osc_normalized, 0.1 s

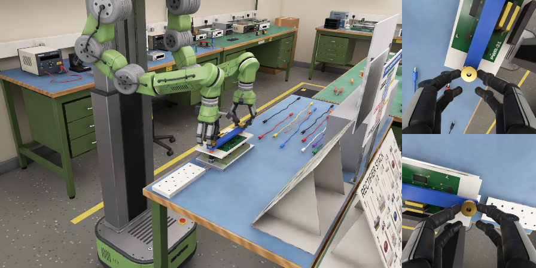R 414 -65 902, 0 0 -100, 25 -97 0, 27, tips 18 -21 147, 18 21 147, -18 21 147, -18 -21 146. L 426 178 902, 0 0 -100, -95 -30 0, 26, tips 19 21 147, 18 -22 147, -18 -20 146, -18 20 146. Base. Camera 1042 -1012 1472, -52 74 -43, 81 58 3

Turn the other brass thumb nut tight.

[0.000, 0.000, 0.000, 0.000, 0.000, 0.000, 0.85, 0.000, 0.065, -0.024, 0.000, -0.085, -0.042, 0.000, -0.086, -0.037, 0.000, 0.088, -0.037, 0.000, 0.000, 0.000, 0.000, 0.000, 0.000, 0.83, 0.000, -0.066, -0.016, 0.000, 0.091, -0.029, 0.000, 0.086, -0.031, 0.000, -0.086, -0.031, 0.000, 0.000, 0.000]
